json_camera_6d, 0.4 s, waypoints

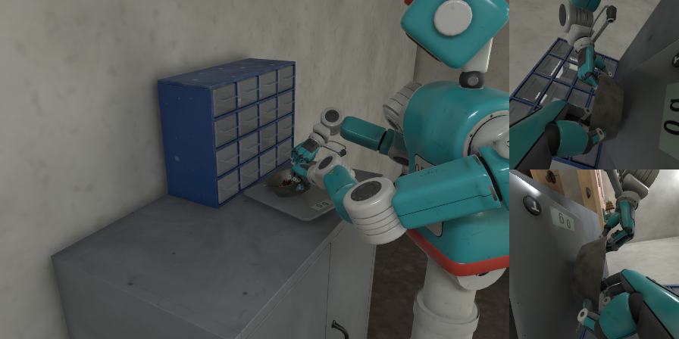R 109 10 1115, -43 81 39, -48 17 -86, 0, tips 13 24 71, 12 34 73, 4 30 41, -6 27 38, -14 27 34. L 101 41 1018, -36 66 66, 23 75 -62, 0, tips 10 -29 82, 15 -36 83, 5 -37 84, -6 -27 38, -14 -27 34. Camera 489, -2 -93 -38
{"right": {"position": [0.109, 0.010, 1.115], "rotation": [0.769, 0.556, -0.317, -0.476, 0.166, -0.864], "gripper": 0.000, "thumb": [0.013, 0.024, 0.071], "index": [0.012, 0.034, 0.073], "middle": [0.004, 0.030, 0.041], "ring": [-0.006, 0.027, 0.038], "little": [-0.014, 0.027, 0.034]}, "left": {"position": [0.101, 0.041, 1.018], "rotation": [0.905, 0.075, 0.420, 0.226, 0.750, -0.622], "gripper": 0.000, "thumb": [0.010, -0.029, 0.082], "index": [0.015, -0.036, 0.083], "middle": [0.005, -0.037, 0.084], "ring": [-0.006, -0.027, 0.038], "little": [-0.014, -0.027, 0.034]}}

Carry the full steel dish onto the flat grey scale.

{"right": {"position": [0.117, 0.013, 1.126], "rotation": [0.763, 0.560, -0.323, -0.487, 0.170, -0.857], "gripper": 0.000, "thumb": [0.014, 0.039, 0.060], "index": [0.016, 0.017, 0.057], "middle": [0.004, 0.030, 0.041], "ring": [-0.006, 0.027, 0.038], "little": [-0.014, 0.027, 0.034]}, "left": {"position": [0.107, 0.044, 1.027], "rotation": [0.909, 0.080, 0.409, 0.215, 0.750, -0.625], "gripper": 0.000, "thumb": [0.015, -0.058, 0.061], "index": [0.012, -0.019, 0.074], "middle": [0.002, -0.018, 0.071], "ring": [-0.006, -0.027, 0.037], "little": [-0.014, -0.027, 0.034]}}
